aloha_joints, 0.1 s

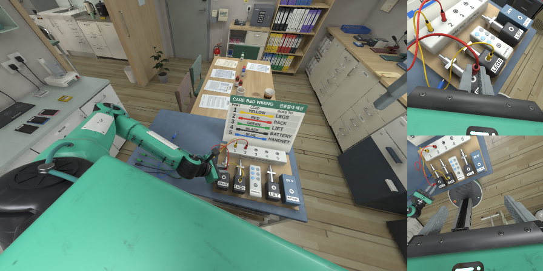R joints 145 51 -113 113 -51 98 -122, 437 -246 588, 0 0 -100, 0 -100 0, 110. L joints 59 47 -107 135 2 -52 67, 399 50 149, 50 -56 -67, -75 -66 0, 13. Torso joints 830. Base. Head 24 52. Camera 123 30 744, 56 25 -79, 41 -91 0
[1.034, 0.814, -1.864, 2.358, 0.039, -0.909, 1.165, 0.11, 2.537, 0.887, -1.965, 1.980, -0.889, 1.703, -2.123, 1.00, 0.830, 0.000, 0.000, 0.000, 0.420, 0.907]

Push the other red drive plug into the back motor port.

[0.979, 0.806, -1.873, 2.323, -0.060, -0.883, 1.200, 0.00, 2.536, 0.886, -1.966, 1.979, -0.890, 1.703, -2.124, 1.00, 0.831, 0.000, 0.000, 0.000, 0.418, 0.907]
